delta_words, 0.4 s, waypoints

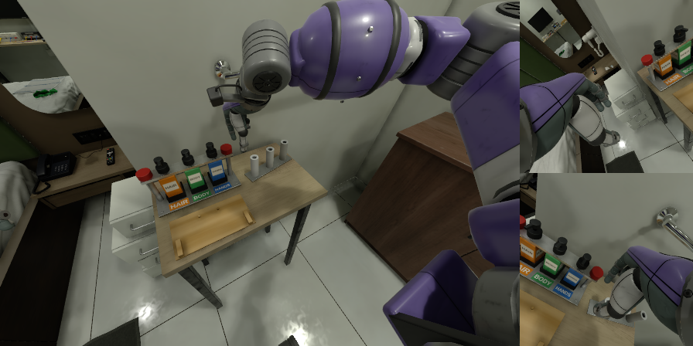R -56 254 373, 0 100 0, -48 -1 88, 27, tips 15 17 124, 16 75 125, 6 43 74, -10 40 66. L -369 230 96, 0 100 1, 48 1 -88, 47, tips 15 -16 125, 24 -78 126, 6 -78 125, -10 -40 66. Base. Head -29 45. Camera 452, 0 70 71, 100 0 0

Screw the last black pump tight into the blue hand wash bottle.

R right 72 up 29 near 5 tipaway 0 open 1t500500500i500502500m500500500r500500500 L right 0 open 1t500501500i500500500m500500500r500500500 B500500500
